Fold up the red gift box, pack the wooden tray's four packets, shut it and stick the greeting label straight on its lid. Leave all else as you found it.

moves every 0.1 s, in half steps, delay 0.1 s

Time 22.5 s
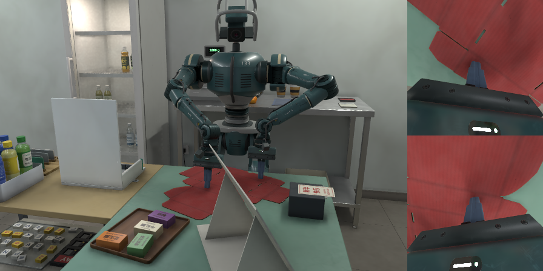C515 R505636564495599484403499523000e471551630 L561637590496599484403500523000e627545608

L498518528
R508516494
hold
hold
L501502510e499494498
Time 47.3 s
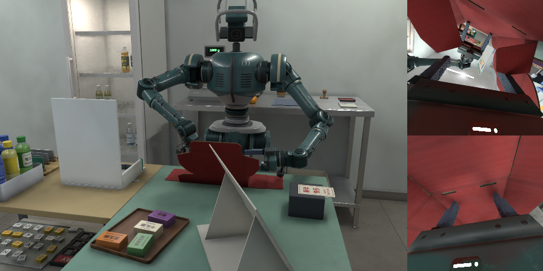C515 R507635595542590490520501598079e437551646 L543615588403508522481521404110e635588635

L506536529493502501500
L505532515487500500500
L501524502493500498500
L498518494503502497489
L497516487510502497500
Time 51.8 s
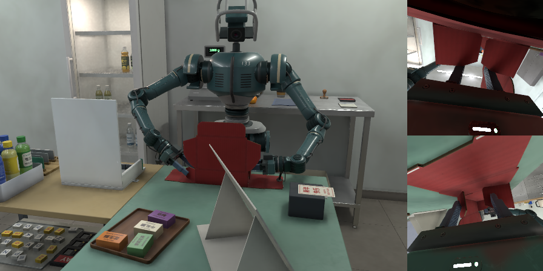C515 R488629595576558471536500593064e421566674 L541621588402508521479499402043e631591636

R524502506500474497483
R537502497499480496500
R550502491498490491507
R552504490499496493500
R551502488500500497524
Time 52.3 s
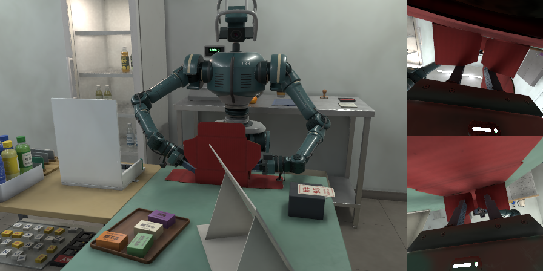C515 R497629595583554483520500598043e426570668 L541621588402508521479499402043e631591636

R535502491
R520500493500500500539
R512502495
R509502495500500500540
R506502498500500500534
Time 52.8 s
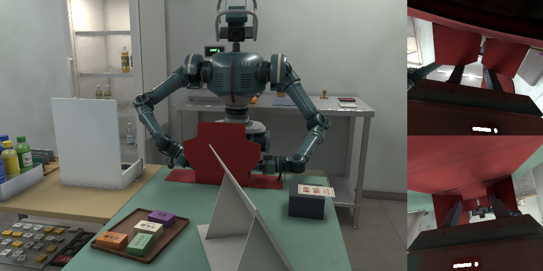C515 R504629593583553483520500598067e429572665 L541621588402508521479499402043e631591636

R503502497500500500533
hold
hold
hold
hold
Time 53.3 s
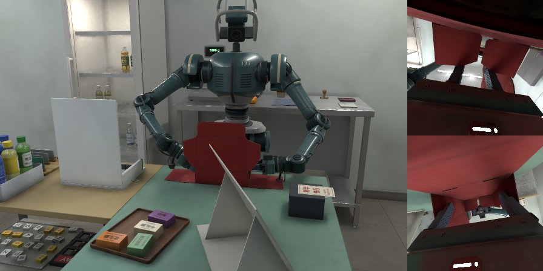C515 R505629593583553483520500598104e430572664 L541621588402508521479499402043e631591636

hold
R499502498500500500493
R497502500
R497502500500500500490
R496502498500500500490
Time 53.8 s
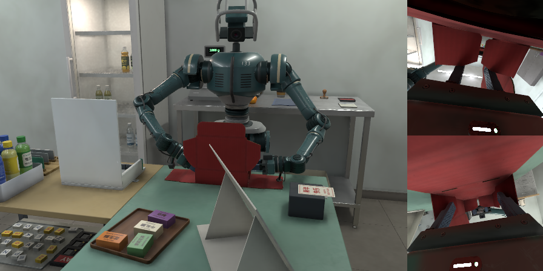C515 R505629593583553483520500598092e429572665 L541621588402508521479499402043e631591636

R494502500502500499490
R492502499502500499490
R490502501500500500490
R486500502500500500490
R481500503500500500490
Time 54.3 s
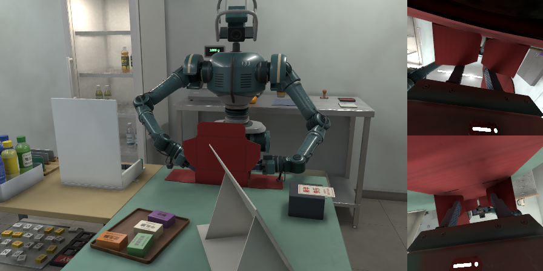C515 R503630594583553483520500598066e429572666 L541621588402508521479499402043e631591636

R473502502500500500470
R466502503500500500490
R453502506497496505474
R444500511493488514471
R448494507485476526500
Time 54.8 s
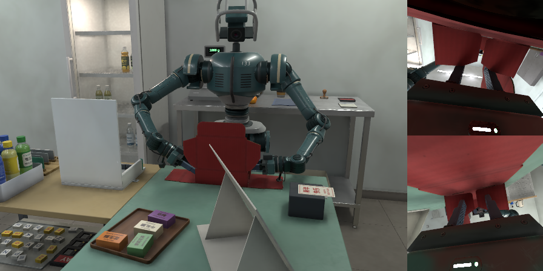C515 R493629596582555484518503598040e426571669 L541621588402508521479499402043e631591636

R458492507476464536474e485454486
R463492506473458542500
R463492506474458543490
R463492506475458542500
R463494506477456541495
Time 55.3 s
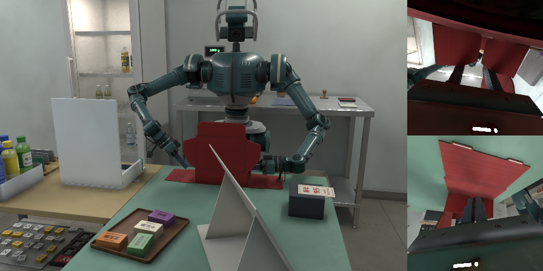C515 R481627598561579494478524594005e422560667 L541621588402508521479499402043e631591636

R460500505478452539500
R460502505481448537500
R460504505485448534500
R458508507487446534500
R457512508492444533500e504476486
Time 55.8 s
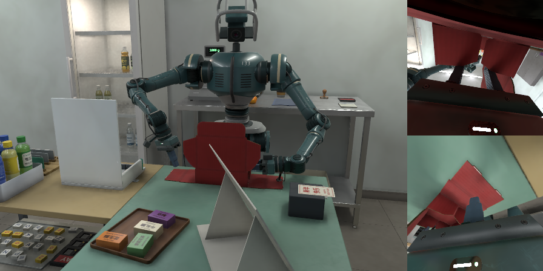C515 R470626600530595499429523567000e421553664 L541621588402508521479499402043e631591636

R456514506493444532500
R457520505495444531500
R461530507496448529500
R477538504497468518500
R492542499
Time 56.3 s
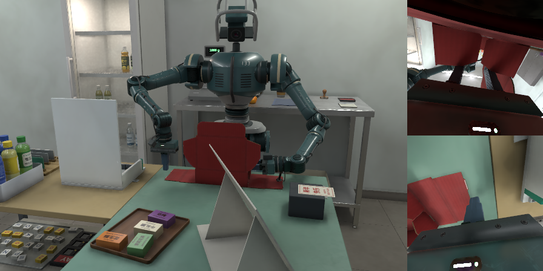C515 R460632603501600501402501522000e423549661 L541621588402508521479499402043e631591636

R499532498
R500518497
hold
R502510499500500500500
hold
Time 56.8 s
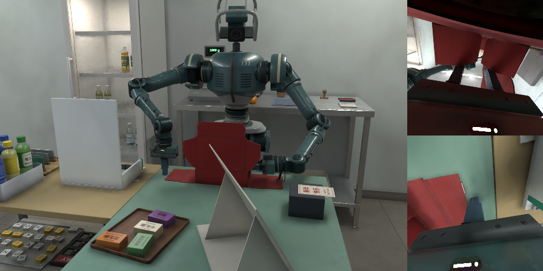C515 R459637603500600500402500520000e424552661 L541621588402508521479499402043e631591636

hold
R506508500
R511506501502502499500
R517504501502502499500
R520502502
R511494501
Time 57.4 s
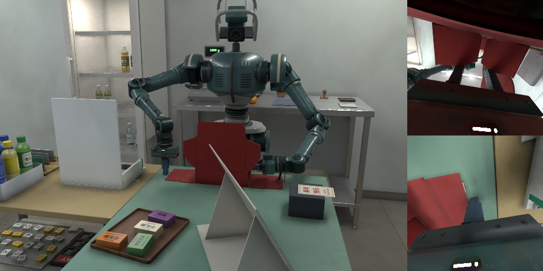C515 R460637603499600500402499521000e424552660 L541621588402508521479499402043e631591636

R504482499
R506466498
R510458497
R515456495e496474498
R519456494
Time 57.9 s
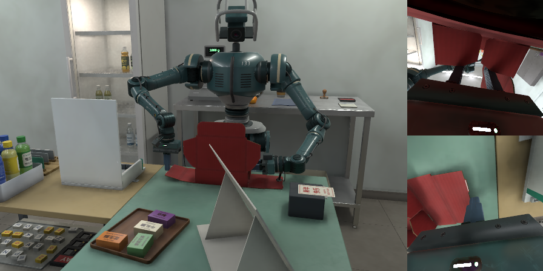C515 R462630603499600500402499521000e423550660 L541621588402508521479499402043e631591636

R523456493
R526458494
R528462492
R528468492
R510492497
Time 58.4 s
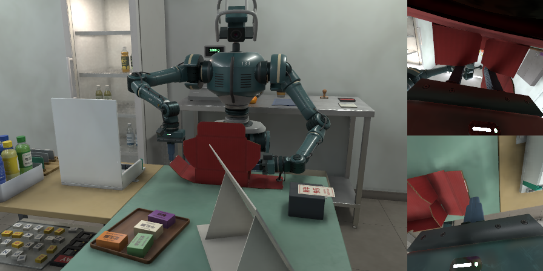C515 R468619602499600500402499521000e424544658 L541621588402508521479499402043e631591636

R490520501
R479538503
R477542504
R477542504
R477544504500502497500
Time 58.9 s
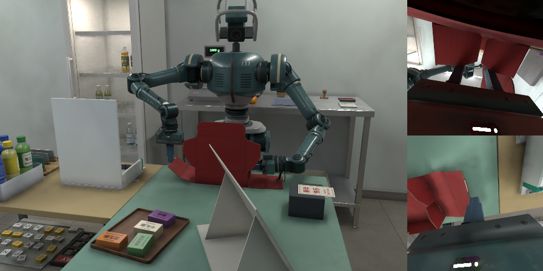C515 R465623603499600500402499521000e423546660 L541621588402508521479499402043e631591636

R475546505498502486500e487518524
R477546504495500473500e478518539
R486538502494500468500e481520537
R496528498494500471500
R500516497496500483500
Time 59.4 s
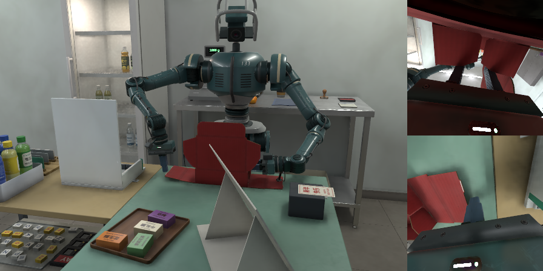C515 R459634604516599497404516521000e420552667 L541621588402508521479499402043e631591636

R499506498
hold
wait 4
R500502497
hold
hold
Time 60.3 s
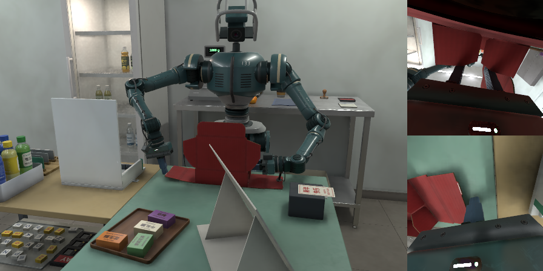C515 R459636604523597495405524520000e419553669 L541621588402508521479499402043e631591636

hold
R506502498500500497500
R513502497499500493500
R520494496495502473500
R525482495491502452500
R520472493489500441500
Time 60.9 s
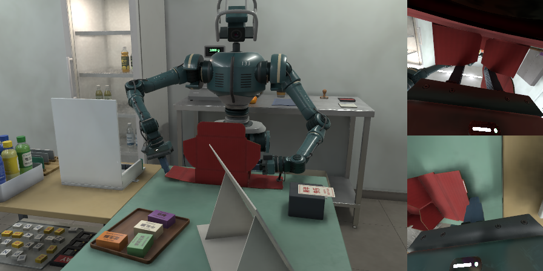C515 R462635603537593492410538520000e418555670 L541621588402508520479499402043e631591636

R526464491486500438500
R533458490486500438500
R536454487488502442512
R538456483491502455500e507522505
R543460479492502472526e506510495
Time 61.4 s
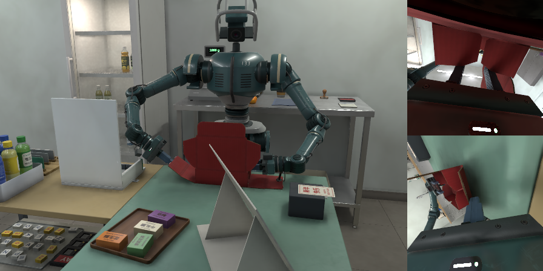C515 R469624601579558482443581513003e417563679 L541621588402508520479499402043e631591636

R547468481494504487500e503504497
R548480485496506495524e502500499
R549490487497508500500e502500496
R554496486496508501516e503502492
R555504484496508501500
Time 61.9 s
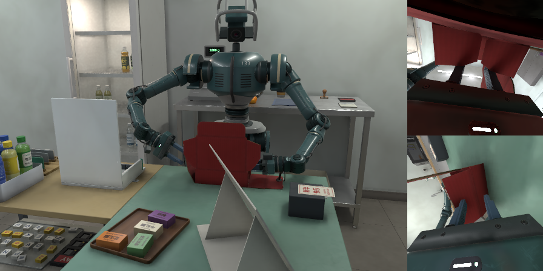C515 R483617597583550475451587511044e418565678 L541621588402508520479499402043e631591636

R555512484497510505500
R548518483498512525500
R537516479498514544500
R524512479496516545500
R514510483494514539500
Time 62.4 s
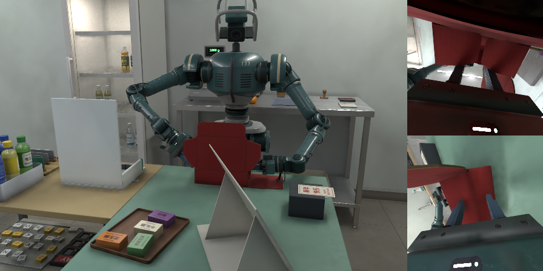C515 R495620593567565465435575514050e420560671 L541621588402508520479499402043e631591636

R510510487494512539500
R507512486491512539500
R503514485488512539500
R500516484488512542500e528508465
R500518482483514548500
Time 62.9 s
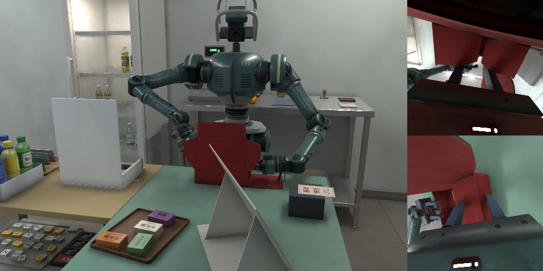C515 R498621590537580453415549517050e424549660 L541621588402508520479499402043e631591636

R499520480479516555495
R496524480476514558500
R490526479474508556485
R487534485487504543500e551522464
R485538489500502524481e531510478
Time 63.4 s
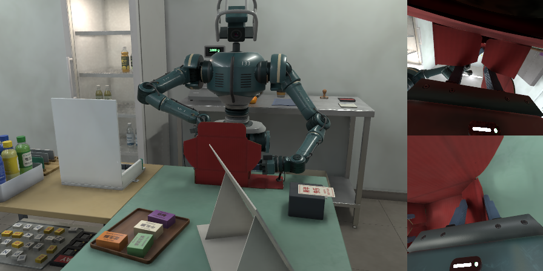C515 R498626586492575434402508520036e437555648 L541621588402508520480499402043e631591636

R478532495503502513500
R476522500501502504485
R480514501
R487510500501502502486
hold
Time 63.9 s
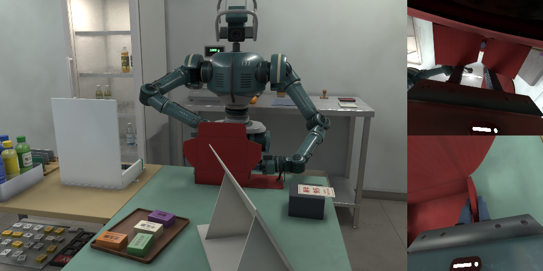C515 R495630586487574434402501520011e440557646 L541621588402508520480500402044e631591636

hold
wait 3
R492510499502504506507 L501522504497500497503
R489514499502504509500 L501520504497500497505
R489520499502504509500 L501518504
R489526499504504507500
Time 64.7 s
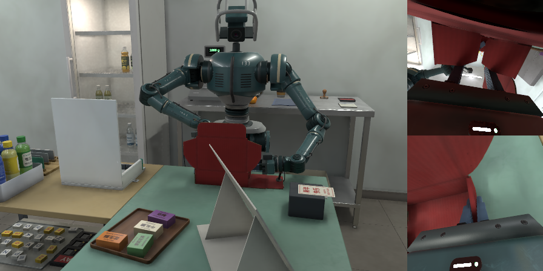C515 R495630586486574434402499520010e440557646 L541621588402508520480499402046e631591636

R489532499504504507507 L501518507
R490534501
R490534501
R490534501
hold
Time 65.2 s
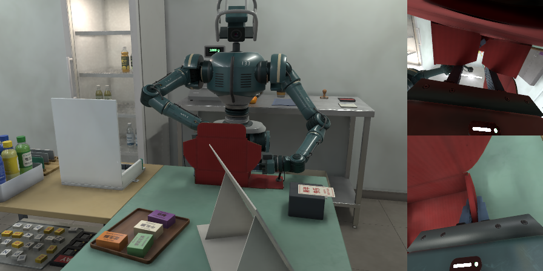C515 R495633586485575435402497520011e441558645 L541621588402508520480499402047e631591636

R489530499
hold
hold
hold
L502506506
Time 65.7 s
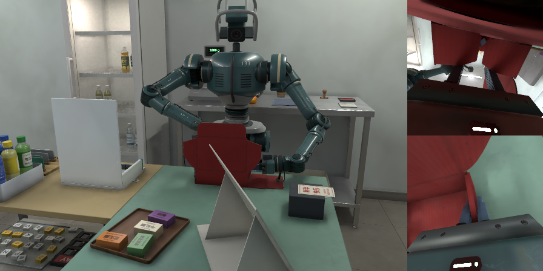C515 R495633586485575435402498520011e441558645 L541621588402508520480499402047e631591636

L504494505497502497495
L517484501485508489500
L531476490472514479483
L544488484463518472500
L551500483456520467472
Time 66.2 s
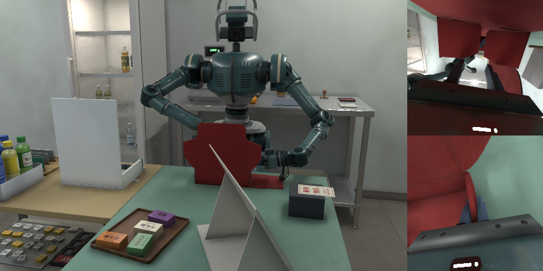C515 R495633586485575436402498520011e441558645 L545617588405519524474490404048e636586635

L554506483453522464500e533446480
L554508483453524464465e530446482
L554510483453524464500
L554510483455526462479
L551512483458530463500
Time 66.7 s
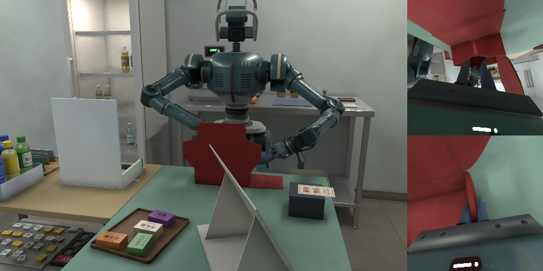C515 R495633586485575436402498520011e441558645 L559618584424560524447464423019e644573630

L549514484459532464489
L546518487463536466500
L544520486467540465500
L541524486470544465500
L539526487473548465500
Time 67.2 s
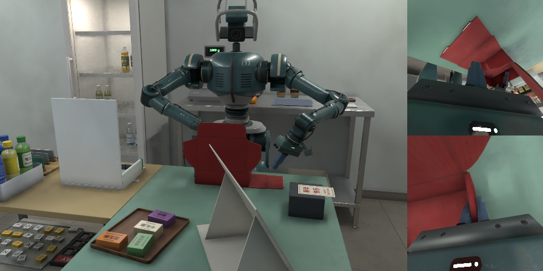C515 R495633586485575436402498520011e441558645 L573622580456589515415465461000e647565627

L538528489476548465500
L536528490477548467500
L533536490478546469500
L531544490480542470500
L518544493489526481500
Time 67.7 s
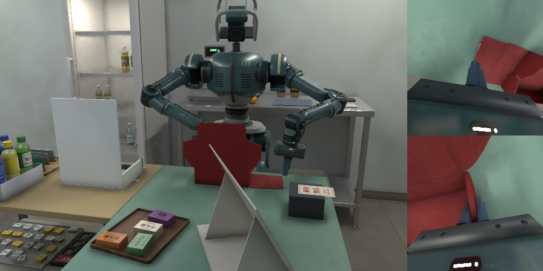C515 R495633586485575436402498520011e441558645 L584630578491600504401491510000e644564624

L505542496
L500532497
L500518497
L499510498
hold
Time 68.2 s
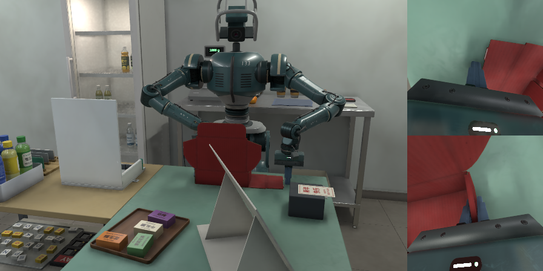C515 R495633586485575436402498520011e441558645 L587638577500600500402500522000e642566624

hold
L494508502500498500500
L491508508500496500500
L486506512501494502500
L485504513501494502500
L488496508e502492496
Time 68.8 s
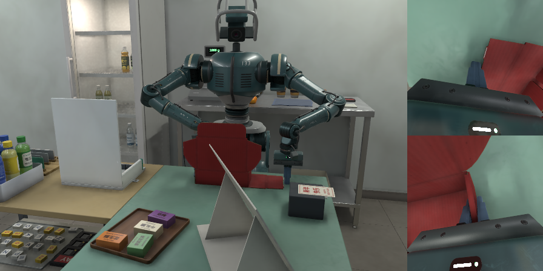C515 R495633586485575436402498520010e441558645 L586638578501600499402501519000e642567624

L493484504e505488496
L493468501
L490458501
L486456502
L481456503
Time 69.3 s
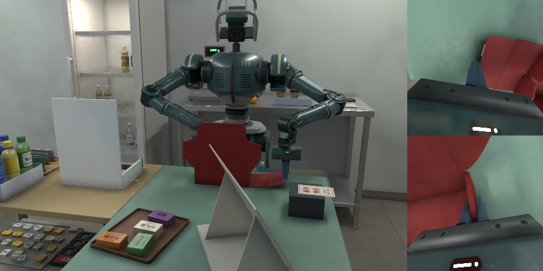C515 R495633586485575436402498520010e441558645 L584632579501600499402501518000e643564623

L477458504
L473458505
L470462505
L471468503
L490494501
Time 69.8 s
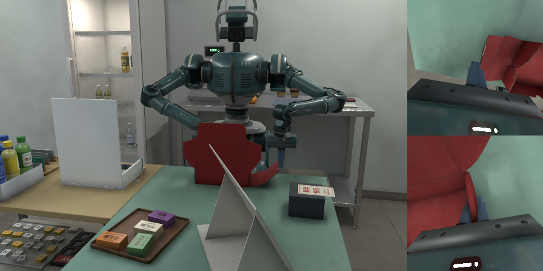C515 R495633586485575436402498520010e441558645 L579620581501600499402501518000e641561621

L510520497
L519536494
L520542493
L522544495
L523544493503500503500
